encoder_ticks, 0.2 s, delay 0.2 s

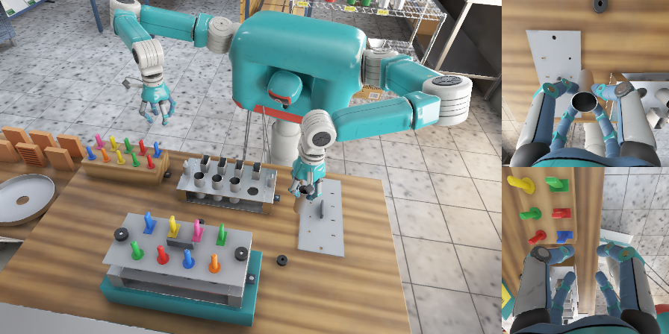R joints 74 88 -63 124 102 -88 -93, 369 -342 184, 0 0 -100, -84 54 0, 46, tips 0 -30 123, 30 0 123, 0 30 123, -30 0 123. L joints 101 52 -92 101 -76 76 34, 460 165 155, 0 1 -100, 85 -53 -1, 26, tips 0 20 121, 21 0 122, 0 -19 121, -18 0 120. Torso joints 412. Camera 1059 209 810, -67 -23 -70, -36 93 5
2895,3049,1334,3464,3204,1043,987,46,0,-30,123,30,0,123,0,30,123,-30,0,123,3192,2639,1001,3197,1187,2913,2433,26,0,20,121,21,0,122,0,-19,121,-18,0,120,412

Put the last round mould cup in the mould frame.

2895,3049,1334,3464,3204,1043,987,46,0,-30,123,30,0,123,0,30,123,-30,0,123,3237,2458,1030,3110,1212,2928,2538,11,0,-9,101,-20,0,86,2,20,88,19,0,91,412
